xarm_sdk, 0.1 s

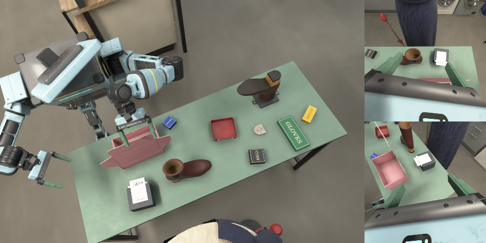R 534 -115 324, 39 61 -69, 91 -37 19, 110. L 554 251 409, 67 1 -74, -15 -98 -14, 110. Base. Camera 990 377 1376, -42 5 -91, 34 93 -10
right.set_servo_cartesian([533.5, -115.5, 323.7, 164.2, -44.6, 79.2])
right.set_gripper_position(850)
left.set_servo_cartesian([554.1, 250.5, 408.8, -169.1, -40.7, -15.8])
left.set_gripper_position(850)
base.move(0.0, 0.0, 0.0)

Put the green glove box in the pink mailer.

right.set_servo_cartesian([541.3, -110.8, 317.4, 169.0, -43.8, 64.3])
left.set_servo_cartesian([554.2, 250.5, 408.7, -169.1, -40.7, -15.8])
